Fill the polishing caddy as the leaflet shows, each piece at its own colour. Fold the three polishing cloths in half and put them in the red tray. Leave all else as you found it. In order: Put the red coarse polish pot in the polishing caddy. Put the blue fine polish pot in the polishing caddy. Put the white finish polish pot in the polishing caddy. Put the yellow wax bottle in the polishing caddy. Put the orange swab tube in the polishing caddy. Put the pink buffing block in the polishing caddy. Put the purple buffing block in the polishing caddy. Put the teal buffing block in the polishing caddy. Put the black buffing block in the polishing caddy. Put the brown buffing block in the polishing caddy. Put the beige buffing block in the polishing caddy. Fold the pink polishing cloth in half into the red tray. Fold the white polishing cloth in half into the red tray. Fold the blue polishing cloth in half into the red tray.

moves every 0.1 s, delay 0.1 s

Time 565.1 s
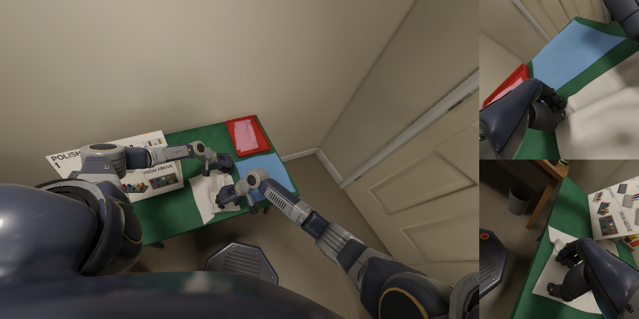C556 R487681309500600500401500487046t515516624i521577625m504577625r487577622l472579610e567624263 L481685355501600500403501477000t517455621i521441625m504444625r488447622l473446609e408590308 E512556

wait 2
R502501500501499500500
R503503501501498499500
R503505502500497499500
R503505501500497500500
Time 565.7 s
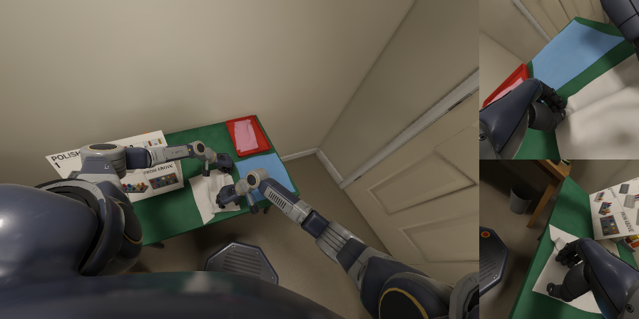C556 R488683310501600501401501484046t515516624i521577625m504577625r487578621l472579610e567624264 L481684355501600500403501477000t517455621i521441625m504444625r488447622l473446609e408590308 E512556

R502502500
hold
hold
R501502499
R501505499
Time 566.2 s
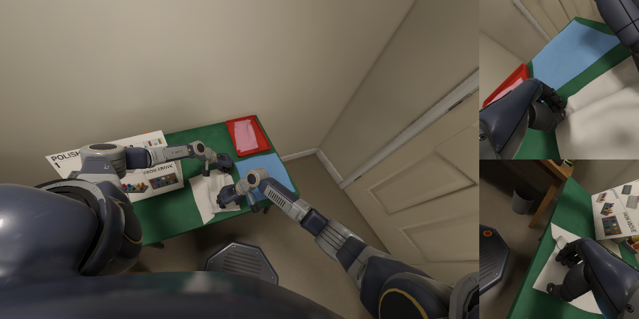C556 R488683311501600501401501483046t515516624i521577625m504577625r487578621l472579610e567624264 L481684355501600500403501477000t517455621i521441625m504444625r488447622l473446609e408590308 E512556

R501507499499501500500
R500507499
R501507499t500501500m500501500
R501505499i499502500
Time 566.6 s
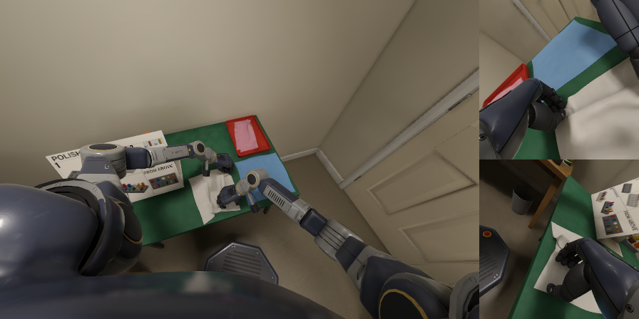C556 R488685311500600500401500484046t515515624i522576625m504576625r487578621l472579610e567624265 L481685356501600501403501477000t517455621i521441625m504444625r488447622l473446609e408590309 E512556

R501504499i499502501
Ri499502501m500502501 Lm500504498
R501503499
Rt500502500i499503501
